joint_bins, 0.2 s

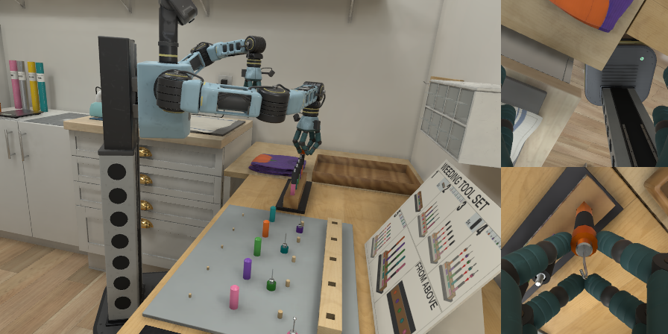R joints 85 11 -81 63 82 -96 33, 557 -40 147, 0 0 -100, 95 31 0, 14, tips 18 -15 131, 19 15 131, -19 7 128, -19 -7 128. L joints 132 59 -107 115 -63 98 -35, 393 225 299, 0 0 -100, 0 -100 0, 112, tips 19 66 131, 19 -66 131, -19 -66 131, -19 66 131. Torso joints 622. Base. Camera 66 -1250 466, 22 93 -29, 98 -21 6

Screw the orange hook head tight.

126 131 129 136 127 127 219 0 129 129 127 128 127 128 128 127 128 128 129 128 128 128 128 128 128 128 128 255 128 128 128 128 128 128 128 128 128 128 128 128 128 128 128 128
